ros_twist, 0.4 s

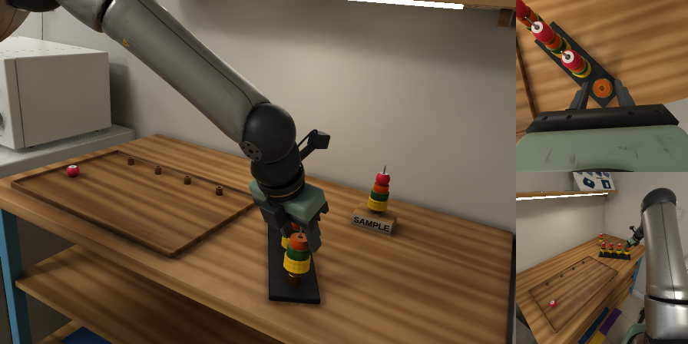R 421 -566 103, 49 -11 -87, -22 -97 0, 47. Base. Camera -179 -795 454, 82 44 -36, 49 -86 8

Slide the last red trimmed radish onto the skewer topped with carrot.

twist: {linear: {x: -0.051, y: 0.029, z: 0.021}, angular: {x: 0.00, y: 0.00, z: 0.00}}
gripper: {position: 0.047}
cmd_vel: {linear: {x: 0.000, y: 0.000}, angular: {z: 0.000}}
